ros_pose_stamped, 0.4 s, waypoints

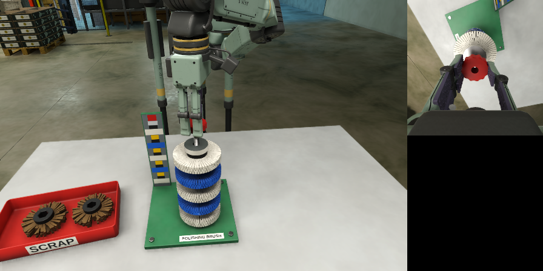R 655 -426 299, 0 0 -100, -64 77 0, 41. Base. Camera 1049 -675 563, -69 47 -54, 58 82 -3
pose: {position: {x: 0.6555, y: -0.4257, z: 0.2986}, orientation: {x: -0.341, y: 0.940, z: 0.000, w: 0.002}}
gripper: {position: 0.0412}
base: {forward: 0.0000, left: 0.0000, turn_left: 0.000}

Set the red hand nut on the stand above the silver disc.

pose: {position: {x: 0.6564, y: -0.4260, z: 0.2941}, orientation: {x: -0.340, y: 0.940, z: -0.002, w: 0.003}}
gripper: {position: 0.0324}
base: {forward: -0.0004, left: 0.0003, turn_left: 0.000}
